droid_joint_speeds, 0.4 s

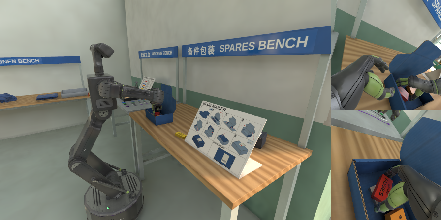R joints 79 22 -100 101 46 -49 52, 472 47 42, 3 3 -100, 73 68 4, 88, tips 15 -4 125, 24 99 126, 7 99 126, -10 41 61, -22 40 55. L joints 39 75 -55 102 151 -25 -6, 483 235 164, 0 -93 -38, -100 0 0, 52, tips 15 -13 124, 24 -81 126, 6 -80 125, -10 -40 66, -21 -39 60. Torso joints 452. Base. Camera -72 -1293 543, 41 86 -31, 90 -44 -3

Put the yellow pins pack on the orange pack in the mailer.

[0.05, 0.01, 0.03, 0.04, 0.07, -0.04, -0.02, 0.08, 0.000, 0.000, 0.000, 0.000, 0.000, 0.000, 0.000, 0.000, 0.000, 0.000, 0.000, 0.003, -0.001, 0.000, 0.003, 0.00, 0.00, 0.00, 0.00, 0.00, 0.00, 0.00, 0.45, 0.000, 0.000, 0.000, 0.000, 0.000, 0.000, 0.000, 0.000, 0.000, 0.000, 0.000, 0.000, 0.000, 0.000, 0.000, 0.000, 0.000, 0.000, 0.000]
